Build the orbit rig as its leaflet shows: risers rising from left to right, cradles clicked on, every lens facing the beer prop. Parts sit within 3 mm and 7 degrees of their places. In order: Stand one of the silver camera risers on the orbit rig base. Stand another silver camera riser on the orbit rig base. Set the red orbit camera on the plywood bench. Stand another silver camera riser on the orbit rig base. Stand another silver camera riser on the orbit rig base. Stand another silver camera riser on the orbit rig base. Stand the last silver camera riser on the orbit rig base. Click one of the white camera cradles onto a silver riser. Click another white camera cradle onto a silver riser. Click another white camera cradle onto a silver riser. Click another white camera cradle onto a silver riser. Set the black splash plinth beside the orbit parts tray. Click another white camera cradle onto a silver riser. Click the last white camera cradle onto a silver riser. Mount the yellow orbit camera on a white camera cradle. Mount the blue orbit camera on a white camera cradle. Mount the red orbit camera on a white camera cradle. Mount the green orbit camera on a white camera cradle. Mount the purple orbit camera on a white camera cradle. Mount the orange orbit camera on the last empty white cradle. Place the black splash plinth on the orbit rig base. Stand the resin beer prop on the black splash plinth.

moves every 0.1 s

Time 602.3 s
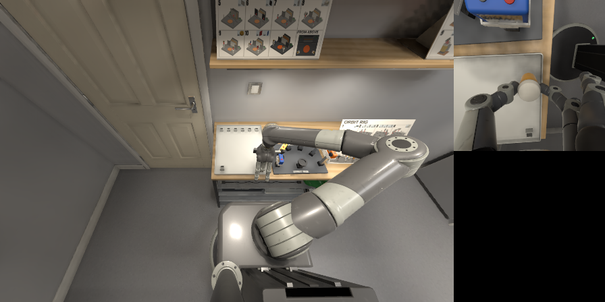C556 R556705360500600496491496400035t500469675i530602673m500527678r470599674e627594307

R500486500i500496502m500478493
R502473500i500497501r500496502e500482490
R510460501t500514496i500496502e502476480
R521453501e503471471
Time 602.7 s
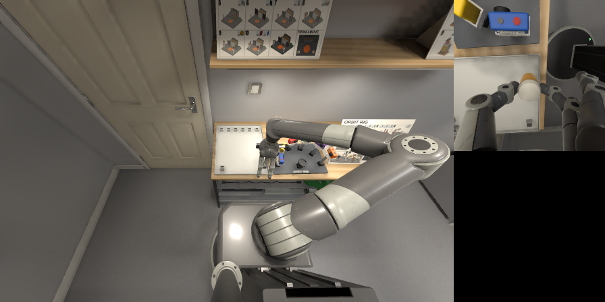C556 R560691360500600497491497400035t500469675i530597675m500528678r470595676e627587302

R535457502500499500500e505477465
R546465503499498500500e508486462
R554475504499497500500t500513496m500479493e509496465
R559482505499496500500e510502467
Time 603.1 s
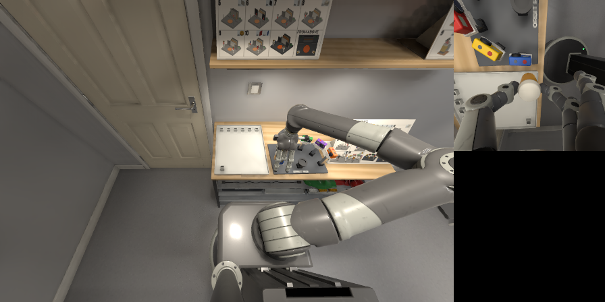C556 R581677362500600496495496400035t500469675i530595676m500528678r470595677e630580286

R561487505499496500500e509506472
R561489505499497499500e508508477
R560495504500497499500e507511481
R558502503500497499500e507515486
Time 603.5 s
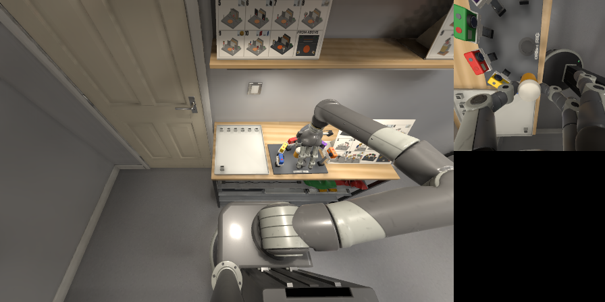C556 R607674364500600496501496400035t500469675i530595676m500528678r470595677e634584274

R548513502500498499500e507519492
R537523503500499499500e507522497
R523532502e507526501
R512536501e506526503
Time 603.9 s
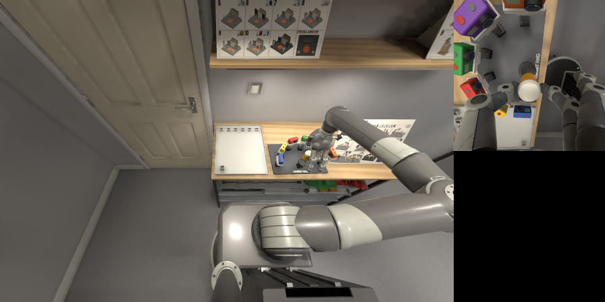C556 R622685364500600495502495400035t500469675i530595676m500528678r470595677e637594272

R505530501e504520503
R500521500e502513503
R499510500
R499503500
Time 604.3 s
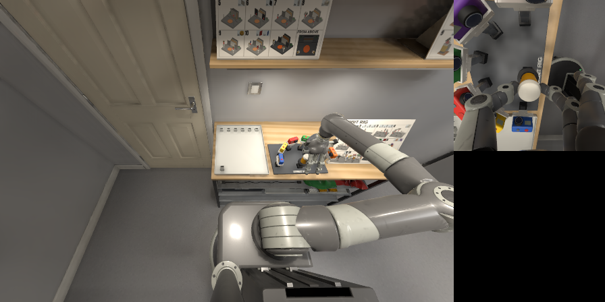C556 R623693365500600495502495400035t500469675i530595676m500528678r470595677e639601273

hold
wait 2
R499501500
R499502501
R499503501499499500500
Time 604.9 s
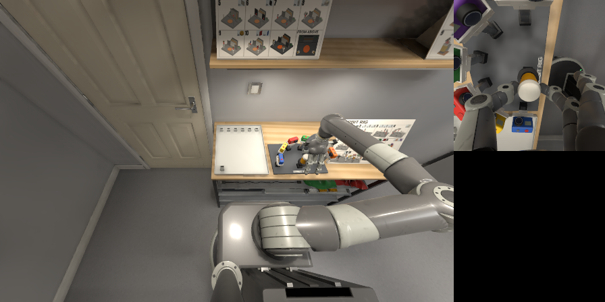C556 R622693365500600495502495400035t500469675i530595676m500528678r470595677e639601273

R500503500
R500503500500500500500
R500503499
R500502499
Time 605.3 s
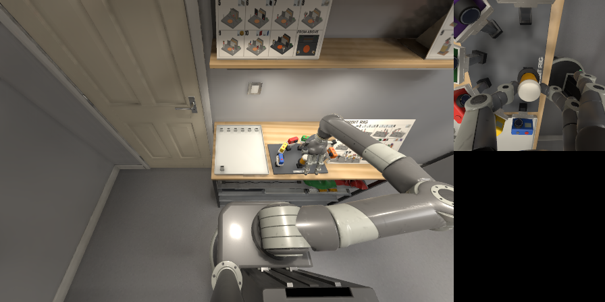C556 R622695365500600495503495400035t500469675i530595676m500528678r470595677e639602274

hold
hold
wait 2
R500501500
R500503500
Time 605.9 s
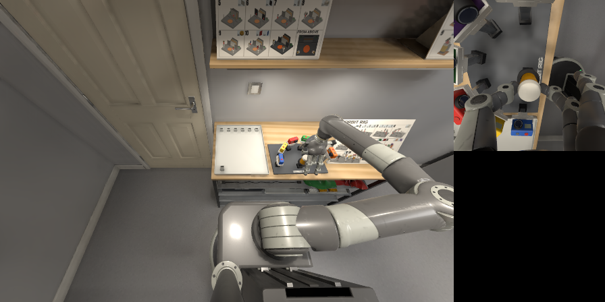C556 R622695365500600495503495400035t500469675i530595676m500528678r470595677e639602274

hold
R500501500t500510497m500484495
Rt500503499m500495499
Rt500499500m500501500
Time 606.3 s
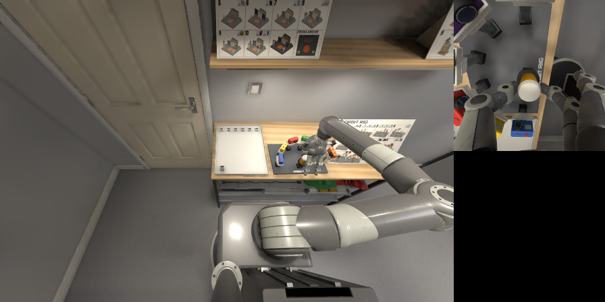C556 R623696365500600495503495400036t500469675i530595676m500528678r470595677e639602274

Rt500498500m500502500
Rt500497500m500503500
Rt500495500m500503500
Rt500490500i500514492m500510500r500515492
Rt500492501i500522487m500508500r500520488
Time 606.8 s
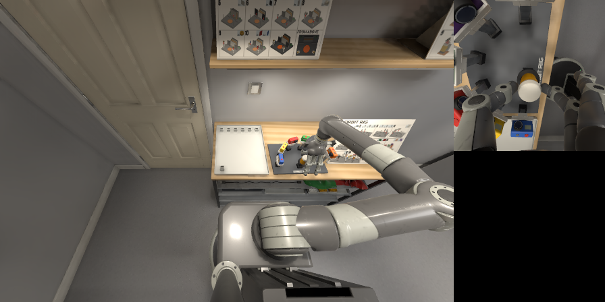C556 R622696365500600495503495400046t500464675i530597676m500533678r470597676e639602274

Ri500523486r500521487
Ri500516489r500516489
Rt500499500i500510492r500512491
hold
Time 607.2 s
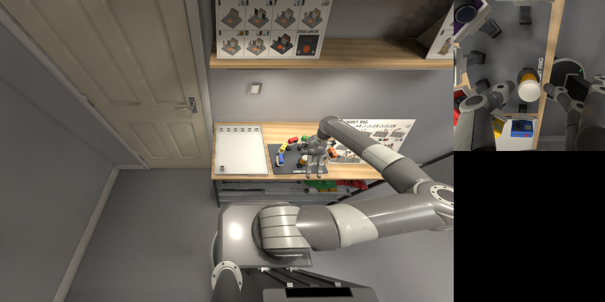C556 R622696365500600495503495400057t500459676i530620661m500539678r470621661e639602274

Ri500504496r500504497
hold
Ri500502498
R500498499i500504496
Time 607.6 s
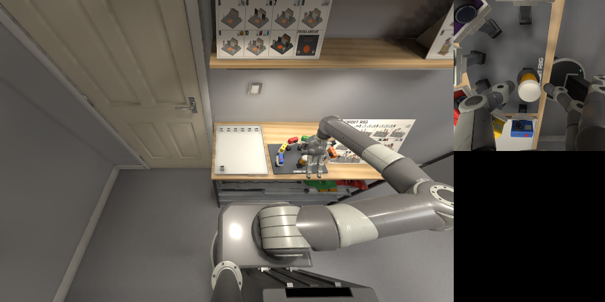C556 R622696365500600495503495400058t500458676i530621660m500539678r470623658e639602274

R500489498r500502498e500495495
R500477496e499488492
R500467489i500503497e497477486
R500462480e495471478
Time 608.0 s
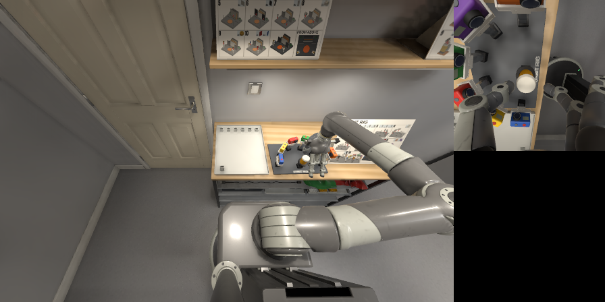C556 R622687362501600495503495400058t500458676i530622660m500539678r470623659e638597270

R501463471e494472469
R501466465e493476463
R501470460i500503497e491478459
R500474457e489481457
